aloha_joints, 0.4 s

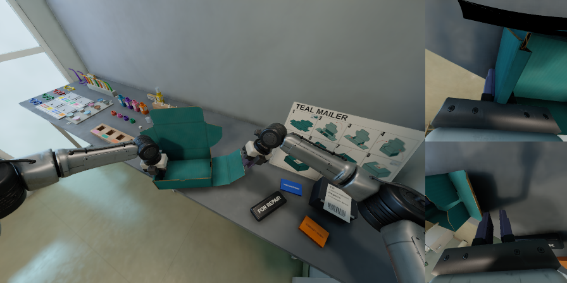R joints 76 37 -77 87 94 -78 46, 587 -145 848, -1 37 -93, 3 -93 -37, 16. L joints 99 37 -121 88 101 -62 48, 578 230 787, 0 -6 -100, 3 -100 6, 8. Torso joints 203. Head 0 47. Camera 240 0 1353, 68 0 -73, 0 -100 0
[1.720, 0.649, -2.105, 1.542, 1.763, -1.087, 0.837, 0.09, 1.335, 0.640, -1.352, 1.518, 1.642, -1.359, 0.801, 0.17, 0.203, -0.001, 0.821]

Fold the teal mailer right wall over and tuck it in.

[1.729, 0.608, -2.129, 1.536, 1.736, -1.123, 0.883, 0.05, 1.398, 0.559, -1.370, 1.519, 1.650, -1.378, 0.897, 0.17, 0.203, 0.002, 0.821]
